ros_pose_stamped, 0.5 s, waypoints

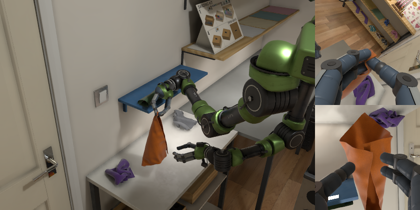R 479 111 170, 90 33 -30, -35 94 -2, 37, tips 0 -27 145, 12 27 146, -12 27 146. L 580 139 358, -34 79 -51, 67 59 45, 0, tips 0 7 146, 12 -3 147, -12 -5 148. Camera -189 1071 1093, 55 -67 -50, -76 -64 1
right_pose: {position: {x: 0.4792, y: 0.1105, z: 0.1703}, orientation: {x: -0.149, y: 0.793, z: 0.097, w: 0.583}}
right_gripper: {position: 0.0375}
right_thumb: {thumb_x: 0.0000, thumb_y: -0.0275, thumb_z: 0.1454}
right_index: {index_x: 0.0115, index_y: 0.0272, index_z: 0.1464}
right_middle: {middle_x: -0.0115, middle_y: 0.0270, middle_z: 0.1464}
left_pose: {position: {x: 0.5800, y: 0.1395, z: 0.3577}, orientation: {x: -0.257, y: -0.831, z: -0.373, w: 0.323}}
left_gripper: {position: 0.0000}
left_thumb: {thumb_x: 0.0000, thumb_y: 0.0066, thumb_z: 0.1463}
left_index: {index_x: 0.0115, index_y: -0.0032, index_z: 0.1470}
left_middle: {middle_x: -0.0115, middle_y: -0.0049, middle_z: 0.1476}

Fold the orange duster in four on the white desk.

right_pose: {position: {x: 0.5034, y: 0.1271, z: 0.1648}, orientation: {x: -0.052, y: 0.775, z: 0.043, w: 0.629}}
right_gripper: {position: 0.0369}
right_thumb: {thumb_x: 0.0000, thumb_y: -0.0280, thumb_z: 0.1454}
right_index: {index_x: 0.0115, index_y: 0.0262, index_z: 0.1464}
right_middle: {middle_x: -0.0115, middle_y: 0.0265, middle_z: 0.1464}
left_pose: {position: {x: 0.5800, y: 0.1400, z: 0.3576}, orientation: {x: -0.257, y: -0.831, z: -0.374, w: 0.323}}
left_thumb: {thumb_x: 0.0000, thumb_y: -0.0073, thumb_z: 0.1397}
left_index: {index_x: 0.0115, index_y: 0.0067, index_z: 0.1424}
left_middle: {middle_x: -0.0115, middle_y: 0.0065, middle_z: 0.1426}
